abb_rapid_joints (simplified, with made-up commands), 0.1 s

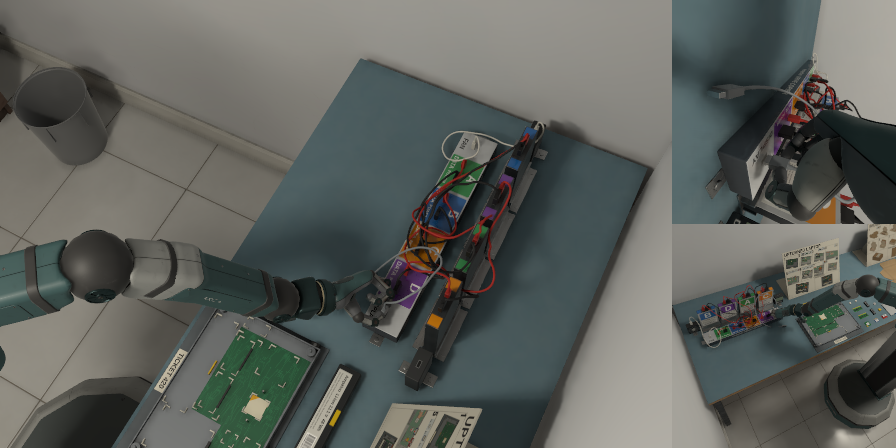R joints 48 80 68 -30 -66, 541 -577 55, -2 -80 -60, 100 -2 0, 4, tips 18 33 106, 18 60 108, 7 45 65. Torso joints 768. Base. Camera 102 -811 1431, 36 27 -89, 47 -88 -7
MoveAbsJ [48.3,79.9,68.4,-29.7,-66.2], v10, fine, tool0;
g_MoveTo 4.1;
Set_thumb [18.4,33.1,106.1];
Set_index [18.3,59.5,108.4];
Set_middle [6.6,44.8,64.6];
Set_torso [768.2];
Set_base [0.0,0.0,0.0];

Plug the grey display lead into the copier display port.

MoveAbsJ [48.3,79.9,68.5,-29.9,-66.3], v10, fine, tool0;
g_MoveTo 0.0;
Set_thumb [18.5,36.2,104.2];
Set_index [19.1,55.3,106.4];
Set_middle [6.6,44.8,64.8];
